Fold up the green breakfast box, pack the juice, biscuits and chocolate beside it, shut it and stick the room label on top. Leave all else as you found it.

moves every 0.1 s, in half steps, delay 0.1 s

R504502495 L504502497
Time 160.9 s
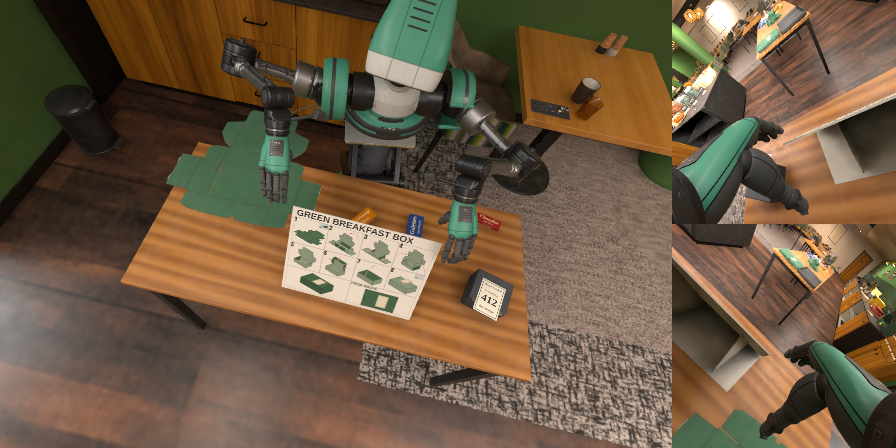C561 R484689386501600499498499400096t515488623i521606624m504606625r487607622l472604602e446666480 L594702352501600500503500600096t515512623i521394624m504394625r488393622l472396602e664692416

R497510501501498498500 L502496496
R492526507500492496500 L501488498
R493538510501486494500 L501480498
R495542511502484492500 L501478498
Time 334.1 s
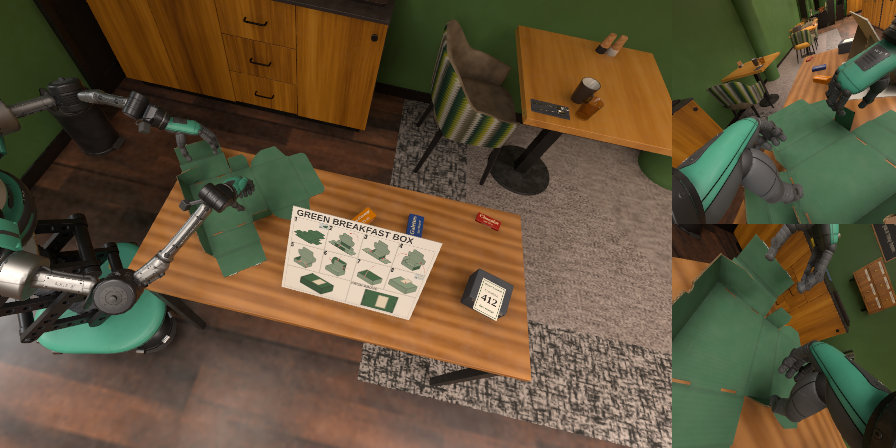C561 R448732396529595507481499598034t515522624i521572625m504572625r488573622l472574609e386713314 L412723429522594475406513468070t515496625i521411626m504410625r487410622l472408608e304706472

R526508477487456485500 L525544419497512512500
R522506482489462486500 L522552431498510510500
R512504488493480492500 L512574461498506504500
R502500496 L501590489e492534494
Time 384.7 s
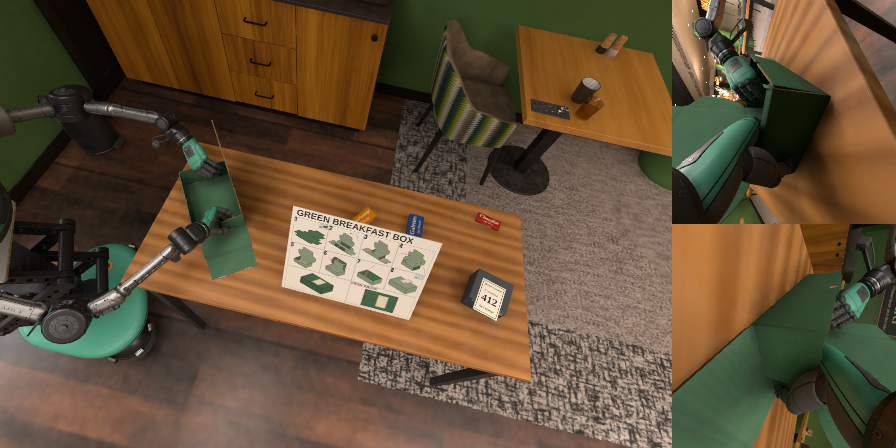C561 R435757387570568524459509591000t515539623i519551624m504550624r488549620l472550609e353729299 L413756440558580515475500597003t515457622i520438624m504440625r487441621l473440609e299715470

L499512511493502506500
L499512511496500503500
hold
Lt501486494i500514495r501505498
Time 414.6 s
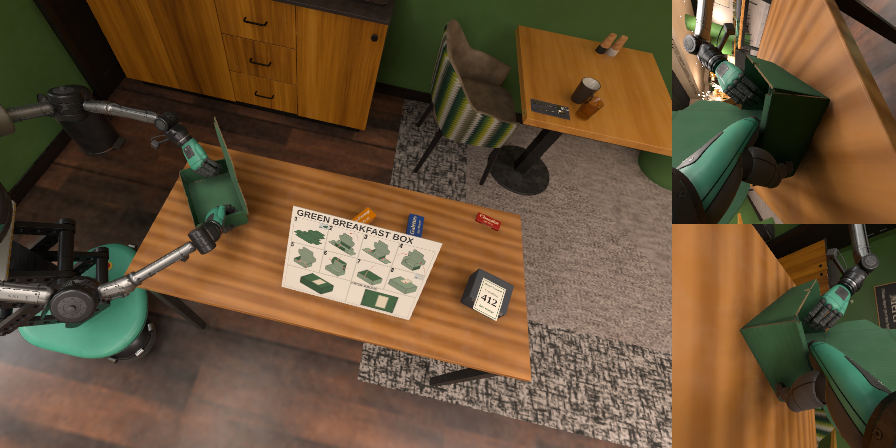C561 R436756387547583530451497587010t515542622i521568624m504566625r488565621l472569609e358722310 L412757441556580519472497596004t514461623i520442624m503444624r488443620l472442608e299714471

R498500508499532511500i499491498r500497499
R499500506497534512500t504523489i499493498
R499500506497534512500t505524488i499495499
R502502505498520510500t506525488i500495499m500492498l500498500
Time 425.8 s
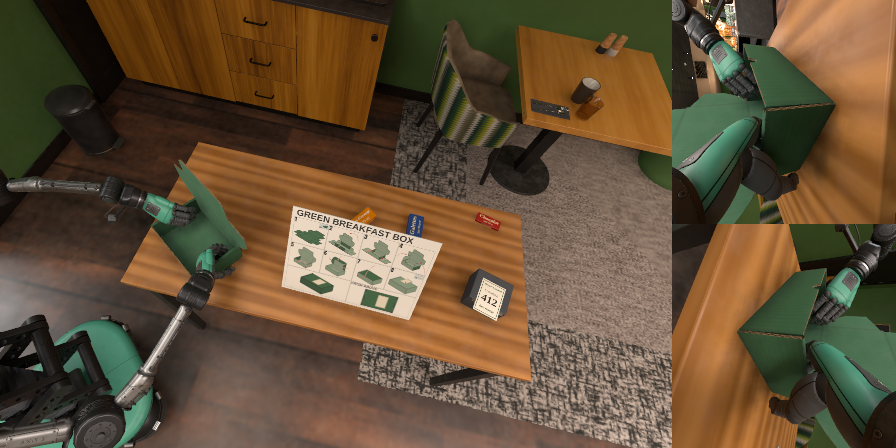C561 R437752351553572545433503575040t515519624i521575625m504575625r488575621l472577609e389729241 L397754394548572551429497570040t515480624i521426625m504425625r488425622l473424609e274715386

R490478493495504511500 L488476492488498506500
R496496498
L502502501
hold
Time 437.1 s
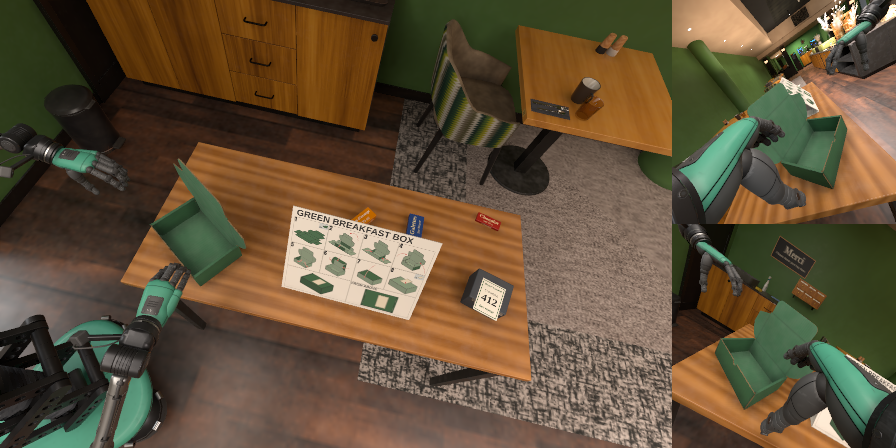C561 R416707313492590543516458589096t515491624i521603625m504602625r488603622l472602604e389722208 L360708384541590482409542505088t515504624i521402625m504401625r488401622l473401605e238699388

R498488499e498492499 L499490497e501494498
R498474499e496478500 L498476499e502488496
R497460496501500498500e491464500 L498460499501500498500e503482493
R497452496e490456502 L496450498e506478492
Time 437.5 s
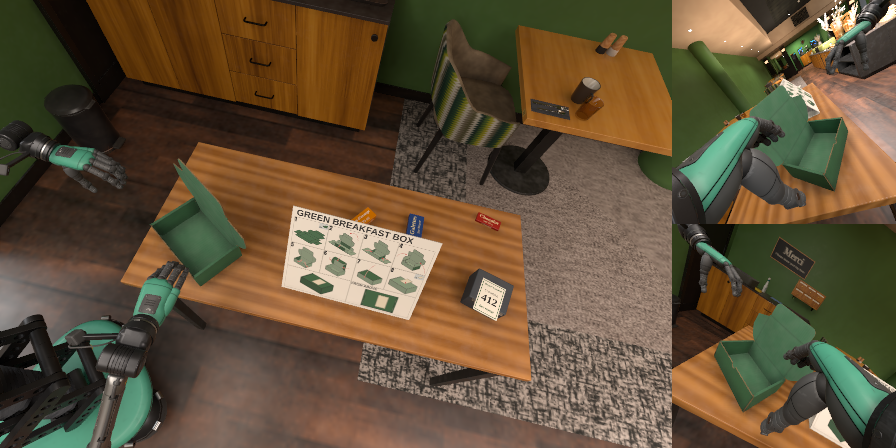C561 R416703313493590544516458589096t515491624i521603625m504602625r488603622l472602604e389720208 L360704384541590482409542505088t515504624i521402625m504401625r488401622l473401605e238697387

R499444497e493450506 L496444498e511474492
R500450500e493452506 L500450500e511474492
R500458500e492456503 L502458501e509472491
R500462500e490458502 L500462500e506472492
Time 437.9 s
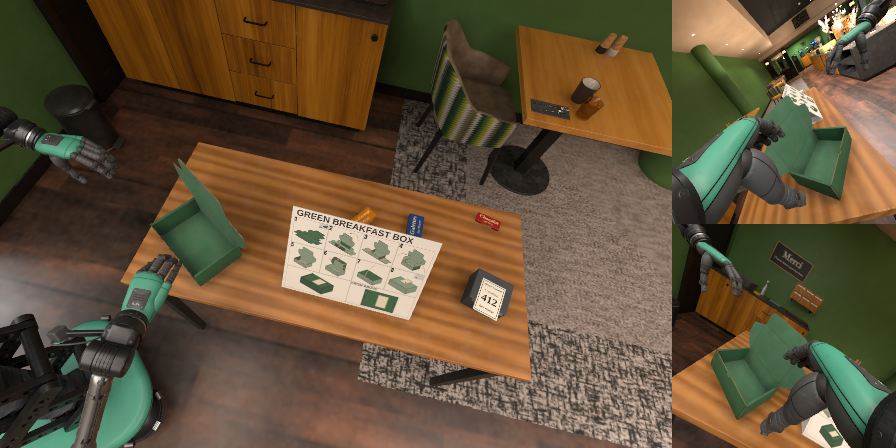C561 R416691312493590544516458589096t515491624i521603625m504602625r488603622l472602604e387709209 L359692384541589482410543505088t515504624i521402625m504401625r488401622l473401605e240692386

R500462500e490458502 L500460500e504470491
R500462500e490458502 L500462500e504468491
R499462502e492458503 L500462500e506470492
R502464501e492460503 L500464500e506472492
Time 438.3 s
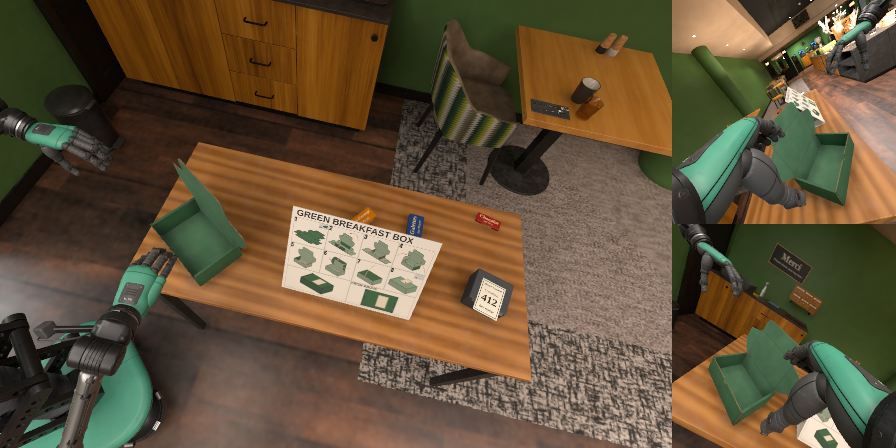C561 R415682312493590544516458589096t515491624i521603625m504602625r488603622l472602604e385700209 L359684384541589483410543505088t515504624i521402625m504401625r488401622l473401605e241685384

R502464501e492460503 L501464503e509474491
R500462500e492460503 L501462503e509474491
R500466500e491462505 L500466500e510476489
R500476500499500502500e490466502 L500478500499498502500e506480487
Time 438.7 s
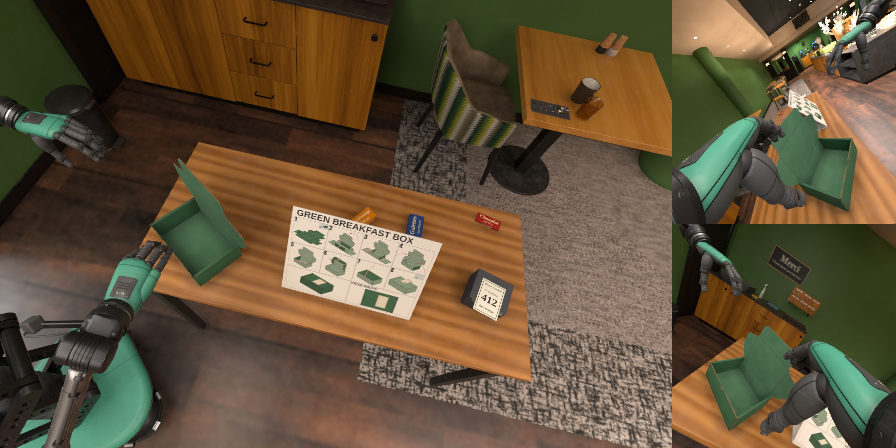C561 R416674313493590544516458589096t515491624i521603625m504602625r488603622l472602604e384691210 L360676384541589483410543505088t515504624i521402625m504401625r488401622l473401605e243679382

R502490501e493482501 Le507494490
hold
hold
hold
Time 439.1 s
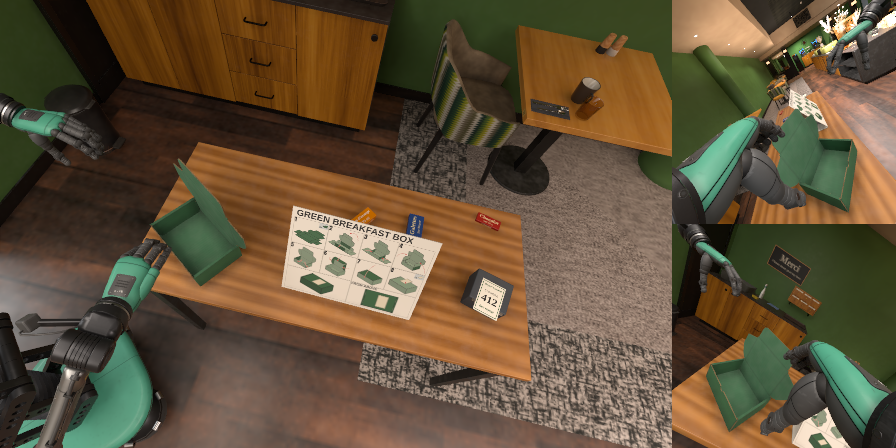C561 R416673313492590543516458589096t515491624i521603625m504602625r488603622l472602604e382687210 L360674384541590482409542504088t515504624i521402625m504401625r488401622l473401605e244678380

L500496500
hold
R498498499 B502498498
B506492496
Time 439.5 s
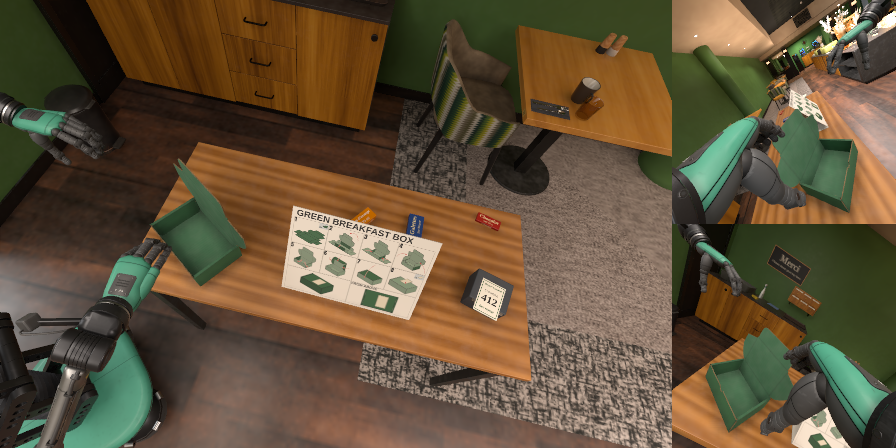C561 R416672313492590544516458589096t515491624i521603625m504602625r488603622l472602604e382687211 L360674384541590482409542504088t515504624i521402625m504401625r488401622l473401605e244678380

B512485492
R508502497 B519478489
B524472486
B528466483
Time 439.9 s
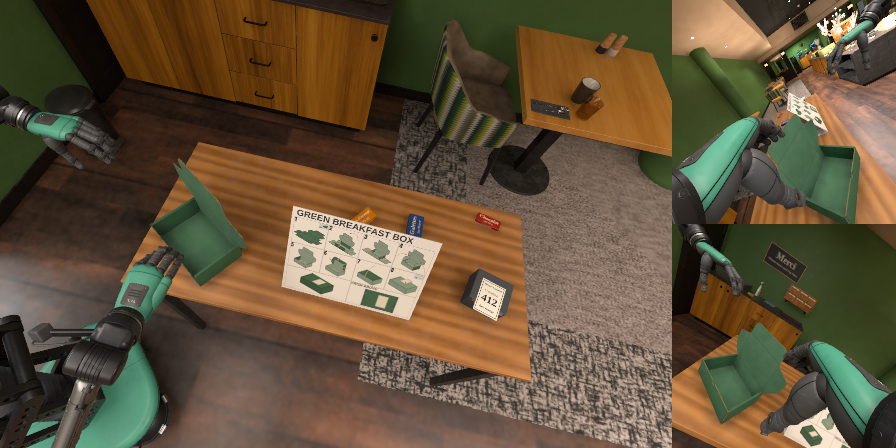C561 R426672307494590544519458589096t515491624i521603625m504602625r488603622l472602604e389687207 L372674380541589481410542507088t515504624i521402625m504401625r488401622l473401605e254678379

B531461480
B534458479
B536456478
B538454477
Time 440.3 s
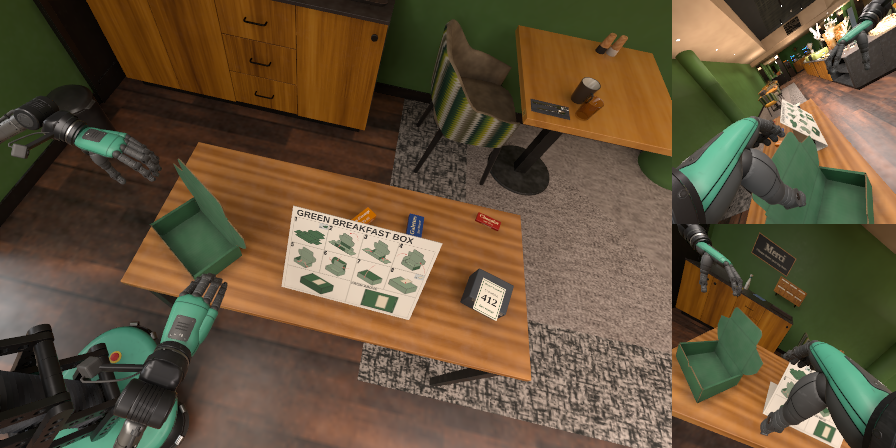C561 R450672293496590544524458588096t515491624i521603625m504602625r488603622l472602604e406687196 L401674369539590479410542512088t515504624i521402625m504401625r488401622l473401605e282678376

B538454477
B537455477
B535457478
B532460480
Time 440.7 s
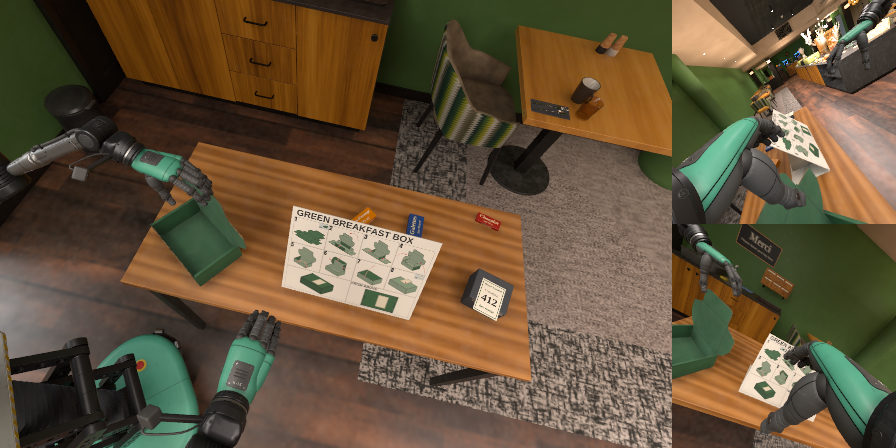C561 R478673275499590544530458586096t515491624i521603625m504602625r488603622l472602604e426687181 L434674354537590476411542519088t515504624i521402625m504401625r488401622l473401605e315678369

B529464482
B525469484
B521476487
B515483491
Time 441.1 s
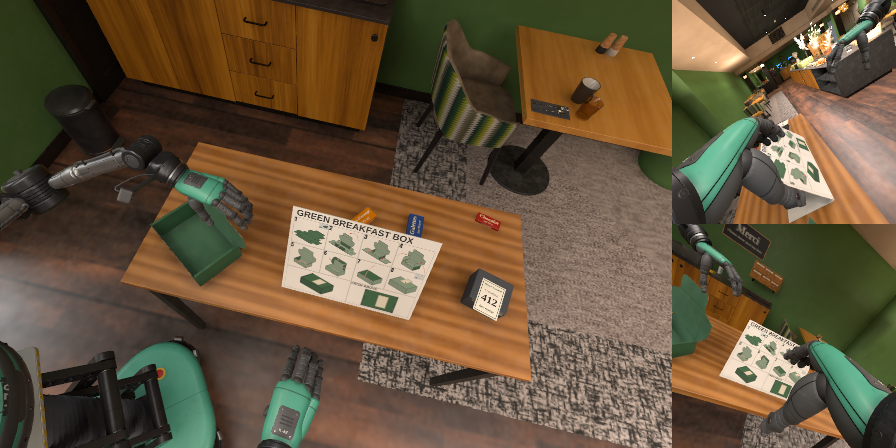C561 R495673261501590544534458584096t515491624i521603625m504602625r488603622l472602604e441687168 L455674342536590475412542523088t515504624i521402625m504401625r488401622l473401605e340678362

B509489495
B504495498
B505498498
B511498497
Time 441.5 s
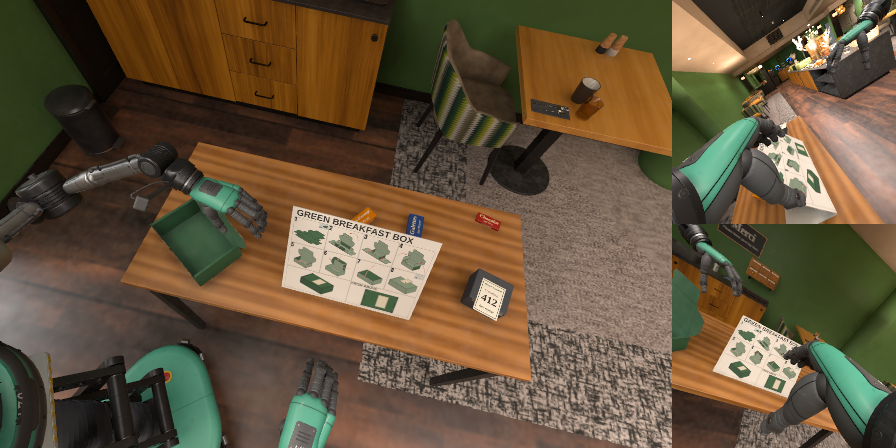C561 R502673256502590544536458583096t515491624i521603625m504602625r488603622l472602604e446687164 L463674338536590474413542525088t515504624i521402625m504401625r488401622l473401605e349678360

B519495495
B527493494
B532491493
B534491492
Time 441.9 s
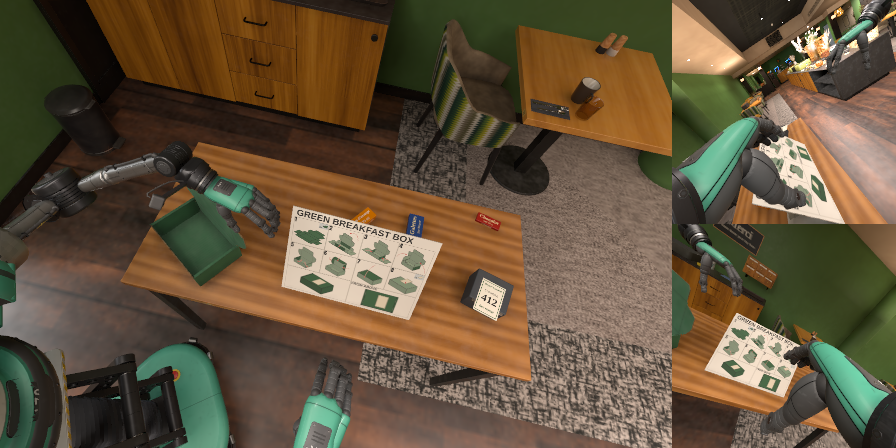C561 R511672256503590544537458583096t515491624i521603625m504602625r488603622l472602604e452687164 L473674338536590473413542526088t515504624i521402625m504401625r488401622l473401605e358678361

B535491491
B534491491
B531491492
B527493493
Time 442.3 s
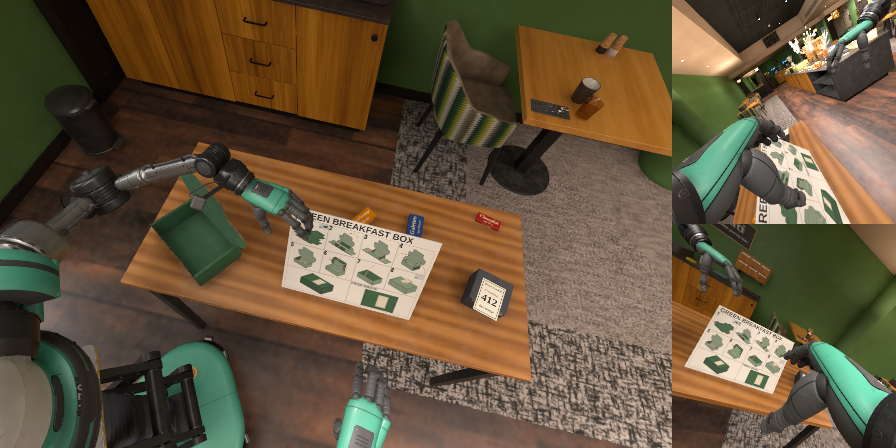C561 R527672254504590544539458582096t515491624i521603625m504602625r488603622l472602604e466687164 L491674338535590472414542528088t515504624i521402625m504401625r488401622l473401605e377678364

B522494495
B515496497
B507498498
hold
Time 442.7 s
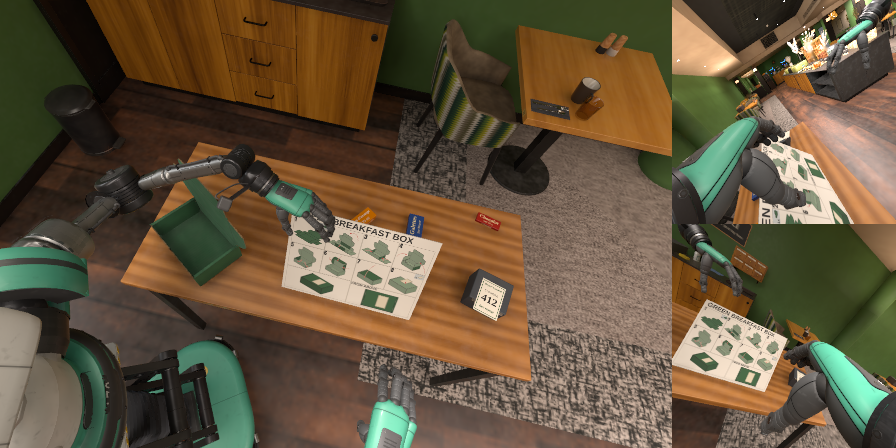C561 R536673253504590544541458581096t515491624i521603625m504602625r488603622l472602604e475687164 L502674338534590472414542529088t515504624i521402625m504401625r488401622l473401605e389678365

B500500500
B502500500
B504499499
B505499499
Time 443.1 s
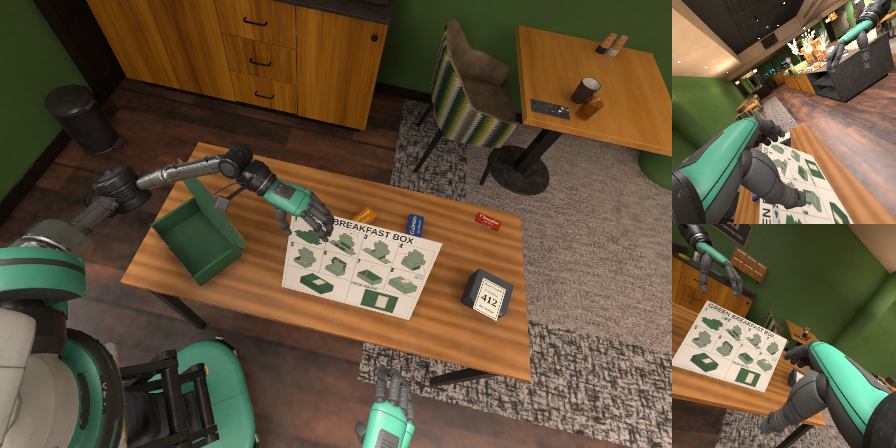C561 R535672253505590544540458581096t515491624i521603625m504602625r488603622l472602604e475687164 L501673337534590472414542530088t515504624i521402625m504401625r488401622l473401605e390678365

B505498499
B506498499
B507498498
B507498498
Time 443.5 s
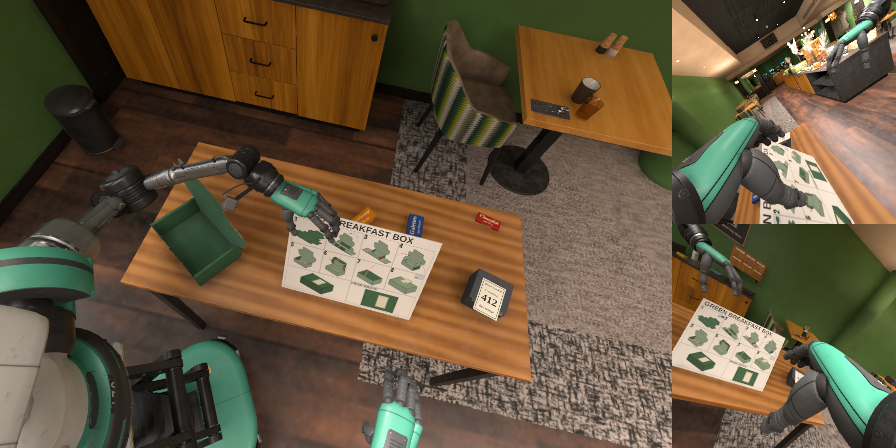C561 R538673253505590544541458581096t515491624i521603625m504602625r488603622l472602604e477687164 L505674337534590472414542530088t515504624i521402625m504401625r488401622l473401605e392678366

B508498498
B509498498
B509498498
B509497498
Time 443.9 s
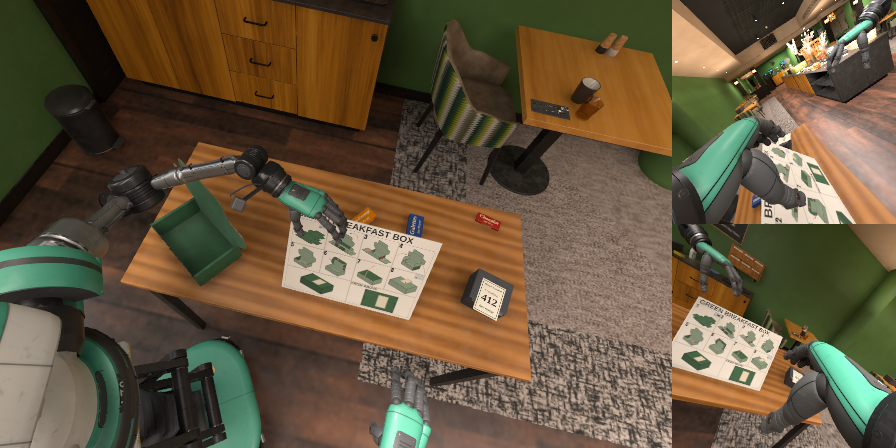C561 R542672253505590544541458581096t515491624i521603625m504602625r488603622l472602604e480687164 L509674337534590472414542530088t515504624i521402625m504401625r488401622l473401605e397678366

B510497497
B511497497
B511498497
B510498498
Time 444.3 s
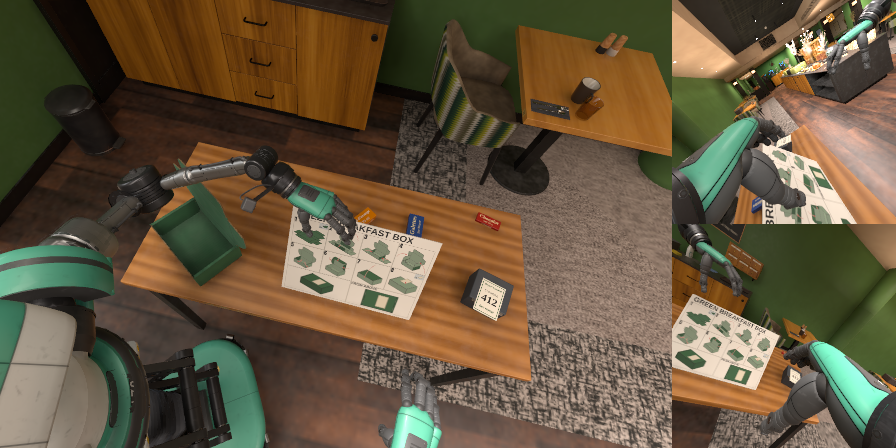C561 R546672252505590544542458580096t515491624i521603625m504602625r488603622l472602604e484687164 L514674336534590471415542531088t515504624i521402625m504401625r488401622l473401605e402678367

B510497498
B510497498
B510497497
B509498497
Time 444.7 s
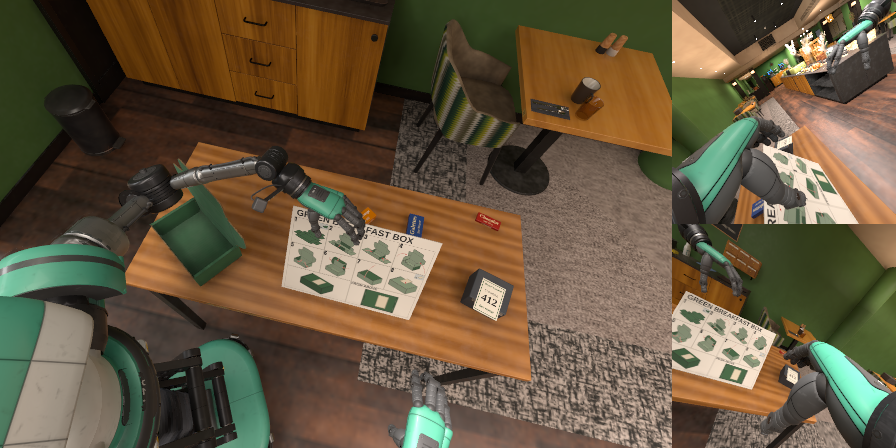C561 R551672251506590544543458580096t515491624i521603625m504602625r488603622l472602604e488687164 L519674336534590471415542532088t515504624i521402625m504401625r488401622l473401605e408678367

B509498498
B509498498
B508498498
B507498498
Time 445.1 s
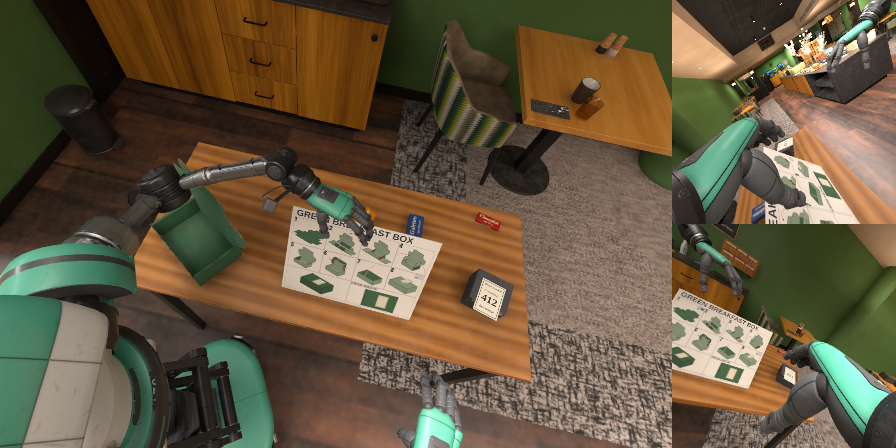C561 R555672251506590544543458580096t515491624i521603625m504602625r488603622l472602604e492687164 L524674336533590471415542532088t515504624i521402625m504401625r488401622l473401605e413678368

B506498499
B505498499
B504499499
B504499499
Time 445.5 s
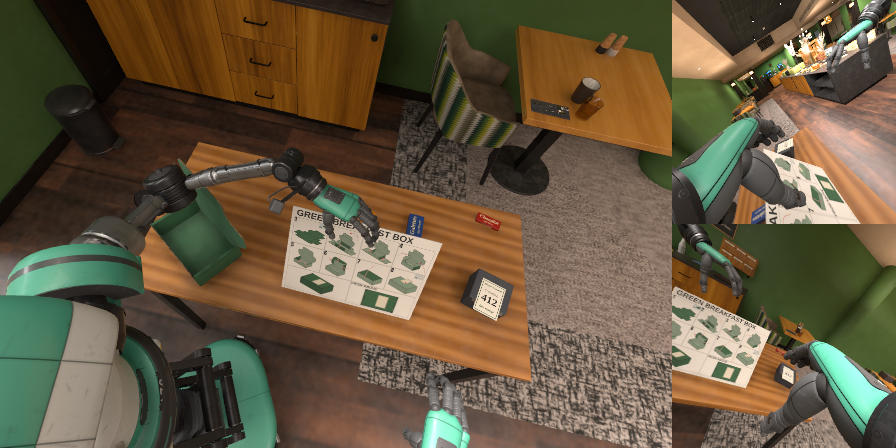C561 R558672250506590544543458580096t515491624i521603625m504602625r488603622l472602604e494687164 L527674336533590471415542533088t515504624i521402625m504401625r488401622l473401605e416678368

hold
B502500499
hold
hold
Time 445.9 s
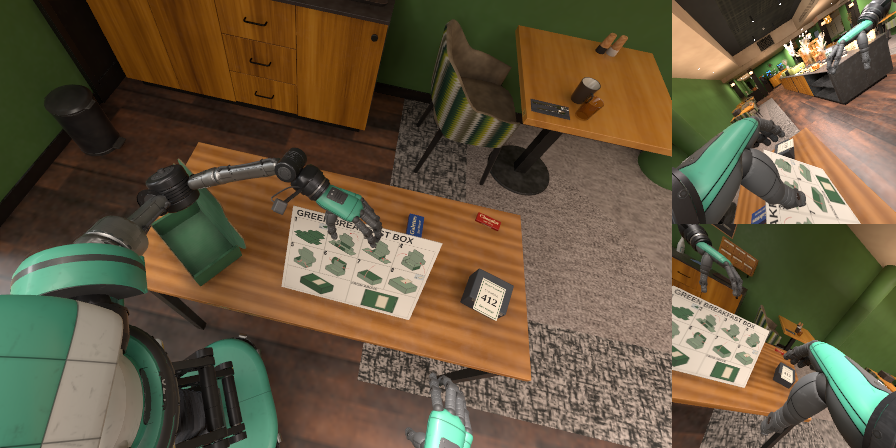C561 R559672250506590544544458580096t515491624i521603625m504602625r488603622l472602604e495687164 L529674336533590471415542533088t515504624i521402625m504401625r488401622l473401605e418678368

hold
B501499500
hold
B502499500
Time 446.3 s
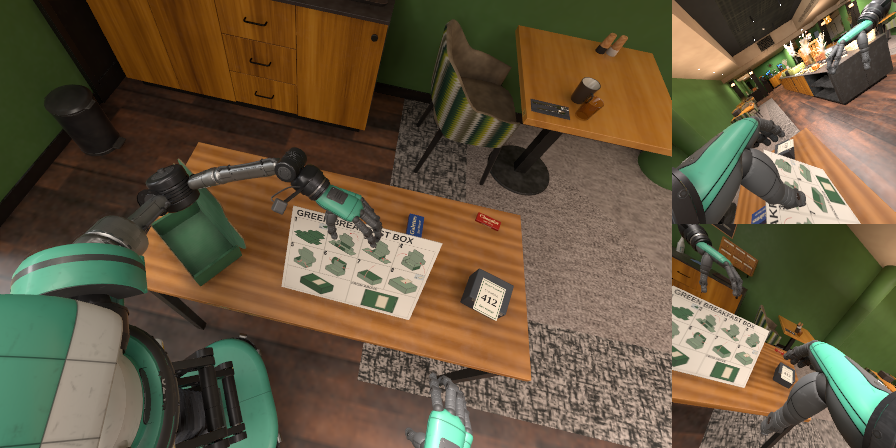C561 R559672250506590544544458580096t515491624i521603625m504602625r488603622l472602604e495687164 L529674336533590471415542533088t515504624i521402625m504401625r488401622l473401605e418678368

hold
B502500499
B503500499
B503499499
